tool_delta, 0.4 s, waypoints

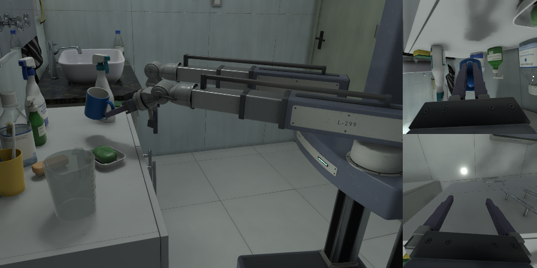R -175 526 1271, 0 100 0, 12 0 -99, 80. L -300 397 1063, -81 46 37, -40 3 -92, 13. Camera 1350, 1 40 92, 100 -3 0

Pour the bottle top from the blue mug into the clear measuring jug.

R500500500500500500500 L499498500500500500487
